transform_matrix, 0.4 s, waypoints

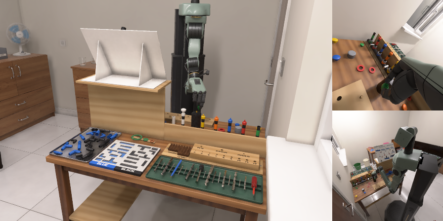R 520 -58 135, -1 0 -100, 100 5 -1, 7, tips 20 38 148, 22 74 149, 8 53 76, -14 51 67. Base. Camera 1927 -451 642, -93 13 -35, 13 99 2
matrix: -0.052 0.999 -0.008 0.520 0.999 0.052 -0.001 -0.058 -0.001 -0.008 -1.000 0.135; gripper: 0.007; thumb: 0.020 0.038 0.148; index: 0.022 0.074 0.149; middle: 0.008 0.053 0.076; ring: -0.014 0.051 0.067
base: 0.000 0.000 0.000

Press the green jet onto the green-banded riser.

matrix: -0.053 0.999 0.006 0.637 0.999 0.053 0.009 0.036 0.008 0.006 -1.000 0.157; gripper: 0.000; thumb: 0.021 0.048 0.146; index: 0.023 0.065 0.147; middle: 0.008 0.053 0.077; ring: -0.014 0.051 0.068
